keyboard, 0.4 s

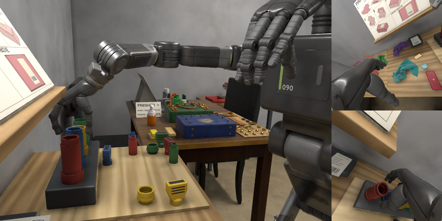R -249 211 666, 0 100 0, -100 0 -3, 64, tips 14 7 125, 23 85 126, 6 86 126, -10 41 61, -22 40 54. L 162 28 399, 0 100 0, 84 0 55, 96, tips 15 12 123, 21 -106 124, 4 -106 125, -13 -107 122, -28 -104 102. Base. Camera 434, 0 22 97, 100 -2 0

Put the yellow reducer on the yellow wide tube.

R> d78 f3 s3 e11 thumb 1 2 0 ring 0 -1 2 little 1 -2 4
